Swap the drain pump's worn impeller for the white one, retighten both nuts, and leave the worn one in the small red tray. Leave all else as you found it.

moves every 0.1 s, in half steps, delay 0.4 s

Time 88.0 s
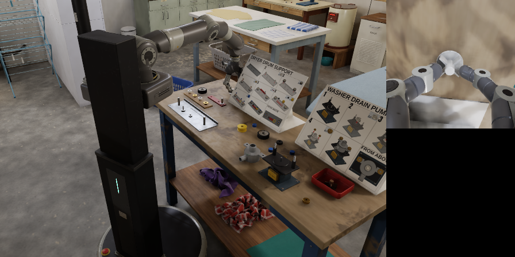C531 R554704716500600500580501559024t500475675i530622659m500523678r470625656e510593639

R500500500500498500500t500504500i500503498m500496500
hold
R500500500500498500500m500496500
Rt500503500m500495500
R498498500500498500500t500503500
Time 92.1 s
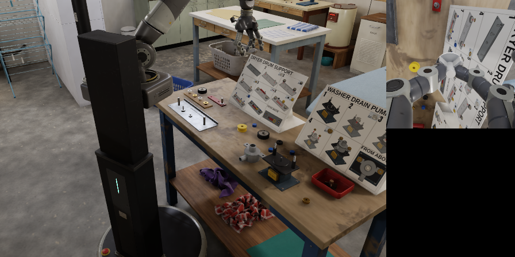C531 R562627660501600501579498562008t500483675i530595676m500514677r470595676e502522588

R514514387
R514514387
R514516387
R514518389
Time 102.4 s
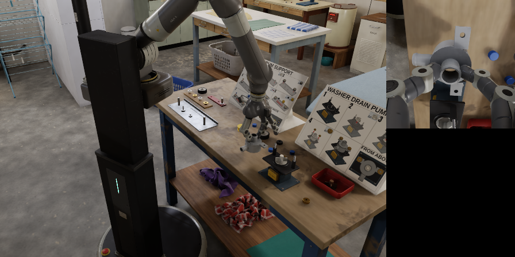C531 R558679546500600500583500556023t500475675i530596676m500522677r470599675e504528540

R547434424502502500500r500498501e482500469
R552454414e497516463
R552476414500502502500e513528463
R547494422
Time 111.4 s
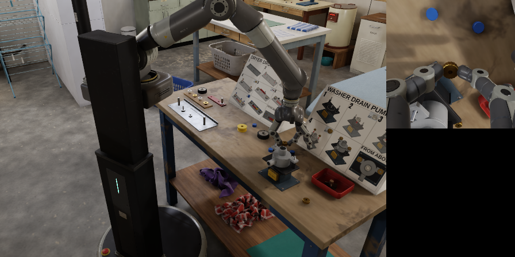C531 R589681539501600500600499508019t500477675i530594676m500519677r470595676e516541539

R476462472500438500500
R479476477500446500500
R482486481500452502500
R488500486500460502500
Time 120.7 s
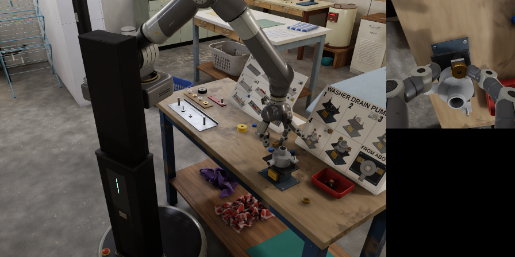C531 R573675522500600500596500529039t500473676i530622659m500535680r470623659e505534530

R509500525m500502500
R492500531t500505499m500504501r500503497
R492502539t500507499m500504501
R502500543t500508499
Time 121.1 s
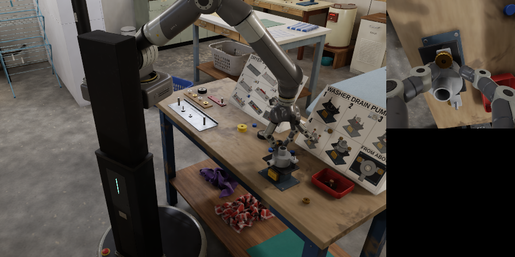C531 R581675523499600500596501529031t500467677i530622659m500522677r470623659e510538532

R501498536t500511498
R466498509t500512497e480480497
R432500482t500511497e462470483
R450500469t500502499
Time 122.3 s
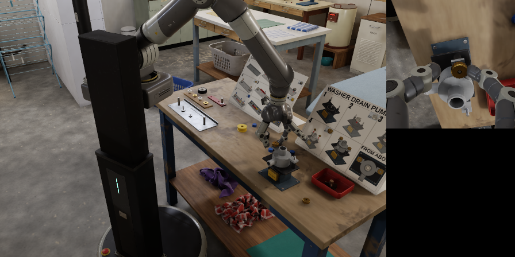C531 R573675522500600500596500529039t500473676i530622659m500535680r470622659e505534530

R509500525m500502501
R492500531m500504501
R492500539t500507499
R502500543t500508498
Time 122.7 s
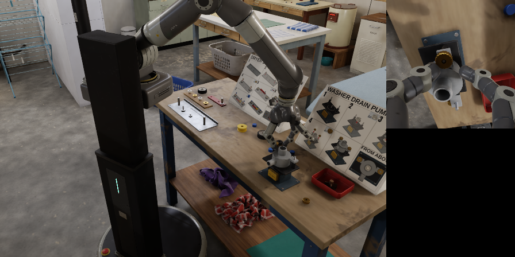C531 R581675522499600500596501529031t500468677i530622659m500522677r470622659e510539531

R503500537t500511498
R486498516t500512497
R466498495t500511497
R471500490t500504499
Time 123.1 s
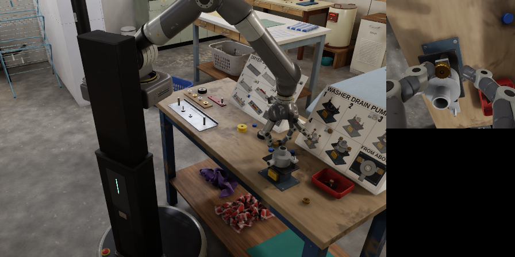C531 R579676529499600500596501529038t500465677i530622659m500525678r470622659e510537534

Rt500498501
Rt500496501
R500500500
R494498497
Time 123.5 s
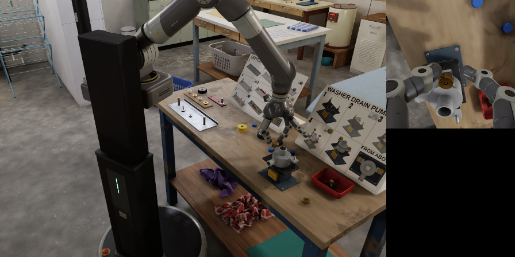C531 R575675530500600500596500529026t500476675i530622659m500526678r470622659e508534535

R479498493
R467498489
R482498481
R504498474
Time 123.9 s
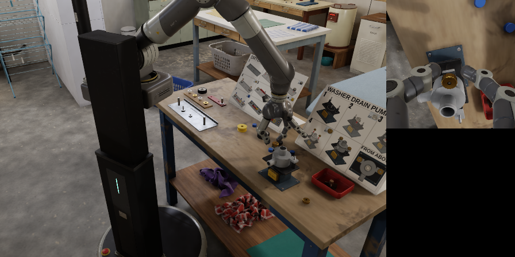C531 R574675530500600500596500529030t500473675i530622659m500526678r470622659e507534535

R513500467m500499500
R511500461
R501502464m500493499
R500502472m500489498e499508482
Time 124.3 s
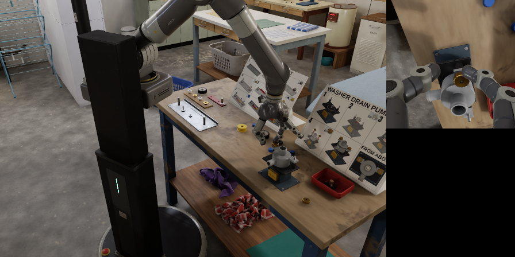C531 R571675528500600500596500529034t500472675i530622659m500529678r470622659e505532533

R533500493m500487497e515520492
R565500515m500487497e533532509
R547502527m500496499
R507502525m500502501
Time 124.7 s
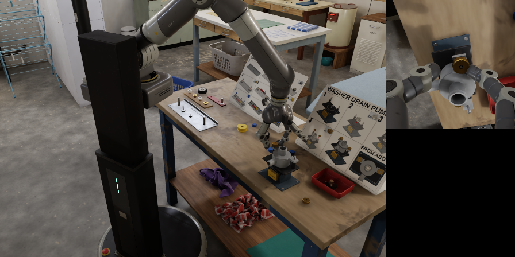C531 R573675521500600500596500529038t500472675i530622659m500533680r470622659e505534530

R492500531m500504501
R494502540t500506499
R502502543t500508499
R499500536t500510498
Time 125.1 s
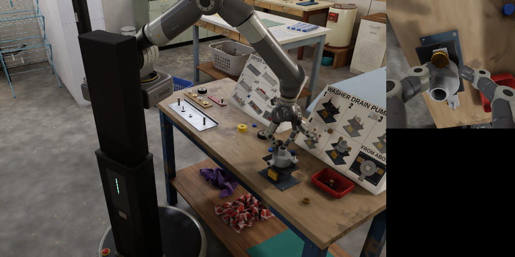C531 R581675523499600500596501529032t500467676i530622659m500523677r470622659e510538531

R466498509t500511498
R434498483t500510498
R452498469t500502500
R492500471t500498500
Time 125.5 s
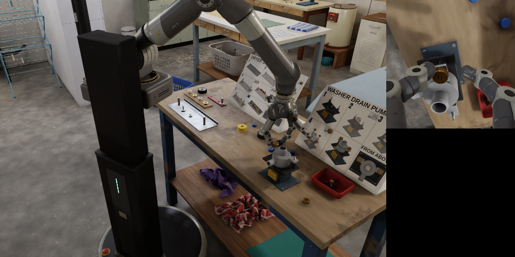C531 R579675531499600500596501529034t500468677i530622659m500526678r470622659e510536535

R512502469t500496501
R511502463m500496499
R499502462m500493499
R500500468t500499500m500490498
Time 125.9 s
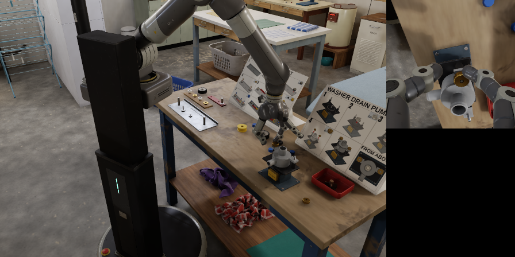C531 R571675528500600500596500529031t500475675i530622659m500530679r470622659e505533533

R533502493m500487497
R564502517m500487497
R547500527m500496499
R509500523m500502501
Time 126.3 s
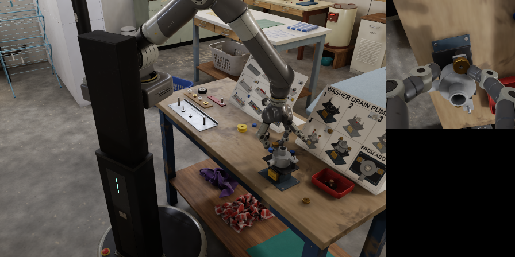C531 R573675521500600500596500529038t500472676i530622659m500533680r470622659e505534530

R492500531t500505499m500504501
R492502539t500506499
R502500543t500508498e501492510
R501500536t500510498
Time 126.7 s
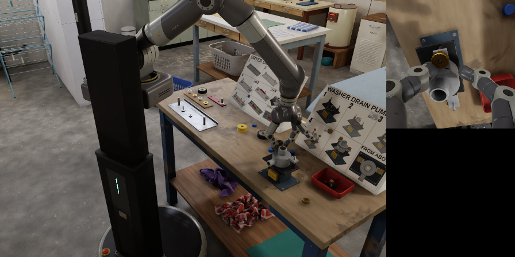C531 R581675523499600500596501529032t500467677i530622659m500523677r470622659e510538532

R466500509t500511497
R434500483t500510498
R452498471t500502500
R492498471t500498501
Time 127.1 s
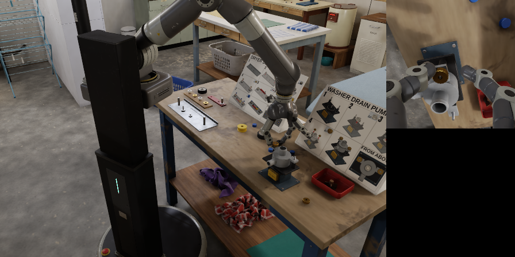C531 R579676531499600500596500529034t500468677i530622659m500526678r470622659e510536535

R512500469t500496501
R511500463m500495499
R499500462
R499500467m500489498
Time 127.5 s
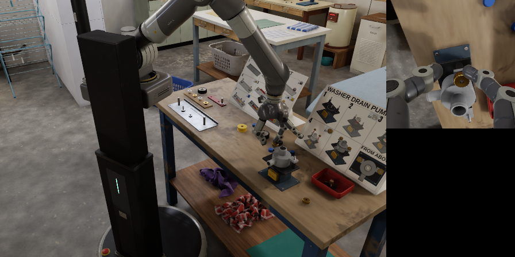C531 R571675528500600500596500529032t500475675i530622659m500530679r470622659e505533532

R514502488m500486497
R531502506m500486497
R525500510m500491498
R510500503m500499500
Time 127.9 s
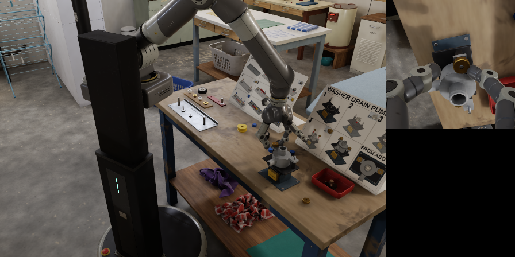C531 R573675520500600500596500529038t500473676i530622659m500533680r470622659e505534529

Rm500504501
Rm500505501
R500496502t500498500m500506501
R502482502
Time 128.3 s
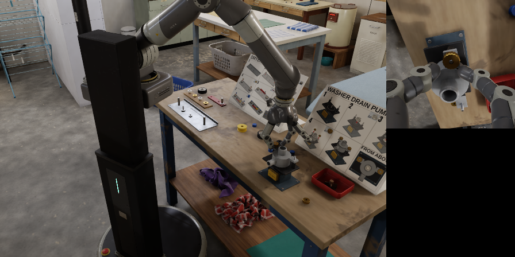C531 R577676521500600500596500529025t500472676i530622659m500520677r470623659e508537530

R500468498500502500500
R504456486500512500500
R512454469500524500500
R524472443500534500500
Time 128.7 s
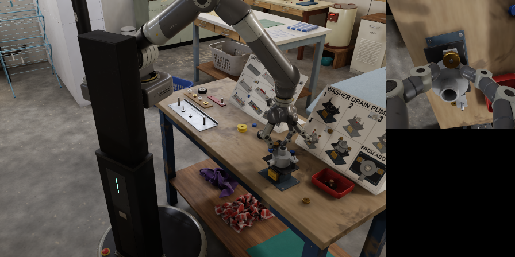C531 R577674521500600500596500529032t500471676i530622659m500526678r470623659e507536531

R531496420500542500500e514534474
R537516406500544500500e525552465
R540530403500544500500e531564464
R539542407500542500500
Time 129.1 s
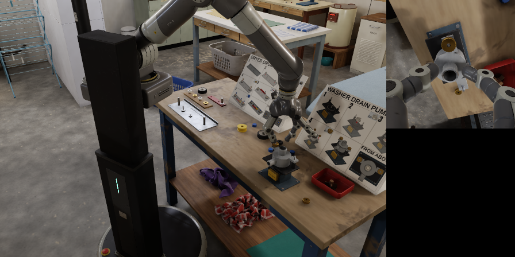C531 R580665515500600500599500512033t500471676i530622659m500527678r470623659e506534531

R537552410498540500500
R534560418498540498500
R530566428498536498500
R522566445498530498500
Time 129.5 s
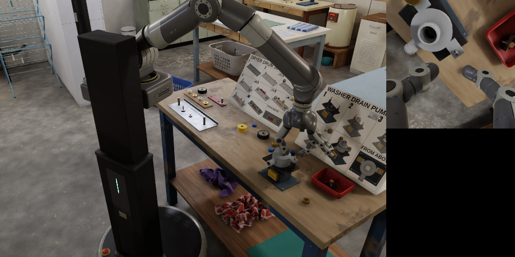C531 R589671494499600501598501479034t500470676i530622659m500527678r470623659e512548523

R515564464498524498500
R509552479498516498500
R505538493498510498500
R502520498
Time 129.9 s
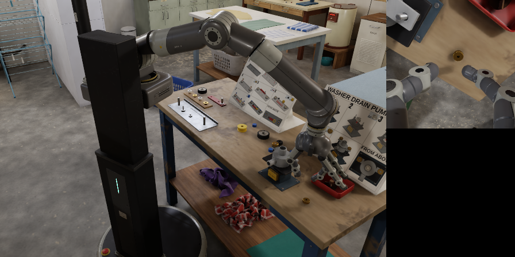C531 R595685478499600501588501453034t500470676i530622659m500527678r470623659e519568518

hold
hold
R500516502
R502534502500502500500
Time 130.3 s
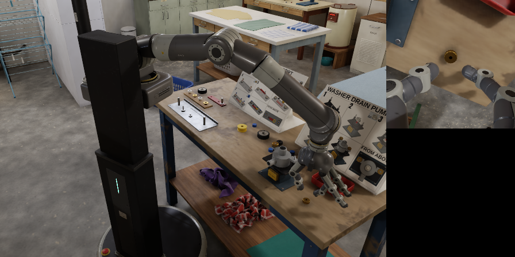C531 R597694475499600500583501445034t500470676i530622659m500527678r470623659e521577517

R502544502
R502542500
R500534502
R500522500
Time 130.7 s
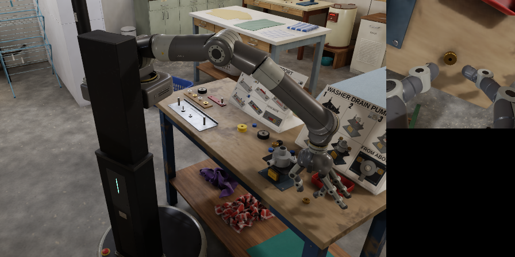C531 R597698475500600500583500444034t500470676i530622659m500527678r470623659e522579516

R500510500
hold
hold
Rt500504500i500502498m500496500r500502498
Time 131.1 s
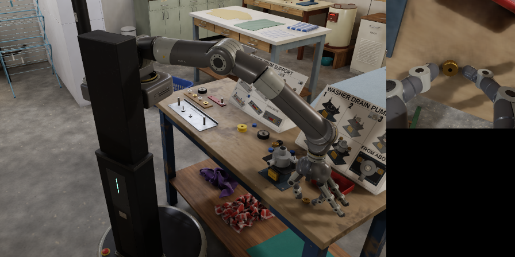C531 R597705475499600500583501444034t500470676i530622659m500527678r470623659e523586516

R500500500t500505500m500495500
R500500500500498500500m500495500
Rt500505500i500503497m500495500
R500500500500498500500t500505500m500495500
R500498500500496500500t500501500m500499500
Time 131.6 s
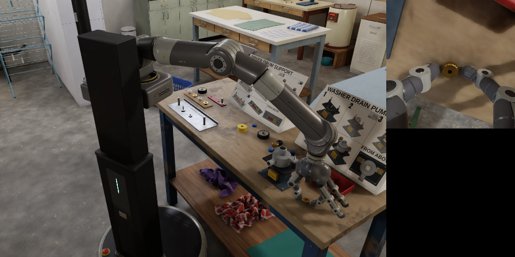C531 R597705475500600500583500444029t500473676i530622660m500525678r470622659e523586516

R498490500t500506498i500502498m500490496r500501499
R498480500t500512495i500498501m500480492r500498502
R500464500t500516493i500495504m500474488r500494505
R500454500i500493505m500476490r500492506
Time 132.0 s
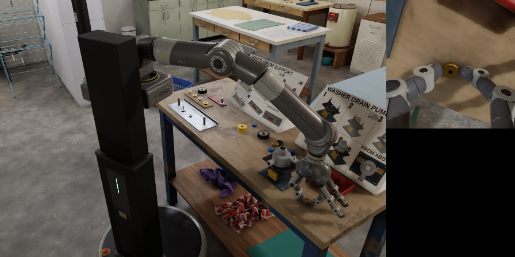C531 R597705475500600500584500446022t500476676i530621660m500521679r470622660e523586516

R500458500t500516494i500495504m500475489r500491506
R500468500i500497502r500493505
R500484502i500499500r500492505
R500496502r500492505
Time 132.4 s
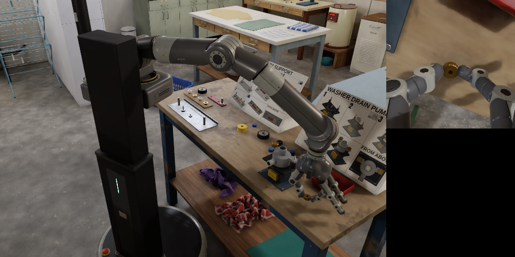C531 R597698475500600500584500446018t500478675i530613667m500520677r470616664e522580517

hold
Rr500495503
R500498502
R497488510500488500500
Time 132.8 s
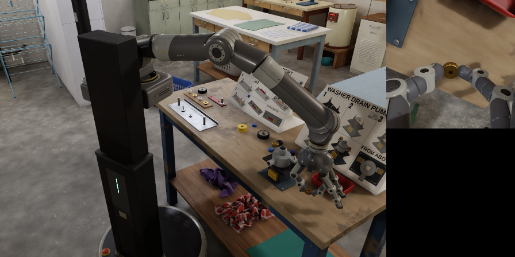C531 R597694476500600500584500446018t500478675i530604673m500520677r470606671e522577517

R495476520500474500500e486464500
R492462529498460498500
R489456535498446500500
R489450539500434500500
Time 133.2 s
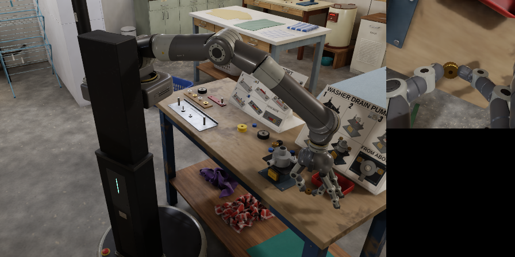C531 R597694476500600500586500450018t500478675i530602674m500520677r470601674e521575517

R490450543500426500500
R488452541500422500500
R488454541500422500500
R491456537500424500500
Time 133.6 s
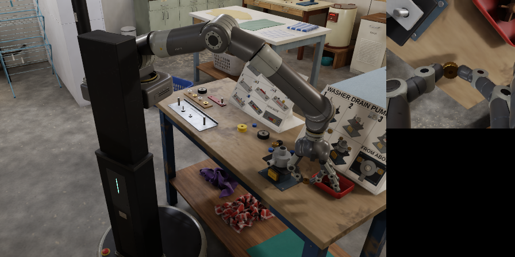C531 R595684484501600499599499487018t500478675i530602674m500520677r470601674e517563518

R491458535502424500500e471468490
R492464531502424500500
R492468527502428500500
R492472525502434500500
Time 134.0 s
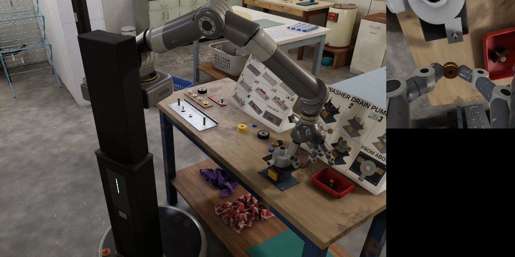C531 R593674493502600499589498546018t500478675i530602674m500520677r470601674e512552518

R493478523502440500500
R496482518500448498500
R498488514500454498500
R499492510502462500500
